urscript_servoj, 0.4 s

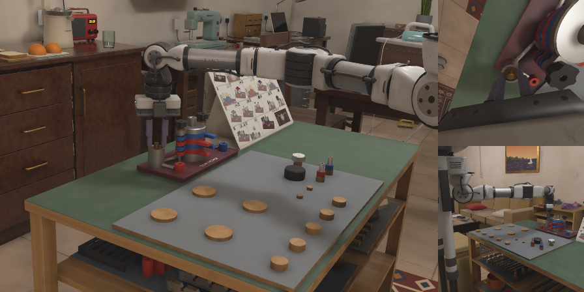R joints 18 89 -91 48 -90 89 65, 922 71 82, 0 0 -100, -57 -82 0, 26. Torso joints 599. Base. Camera -31 969 497, 61 -73 -31, -76 -65 6
servoj([0.3174, 1.5550, -1.5876, 0.8439, -1.5727, 1.5467, 1.1337])
rq_move(194)
set_torso([0.599])
set_base([0.000, 0.000, 0.0000])

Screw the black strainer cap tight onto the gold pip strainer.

servoj([0.3266, 1.6402, -1.5513, 0.8559, -1.5320, 1.6287, 1.1207])
set_base([0.000, 0.000, -0.0001])
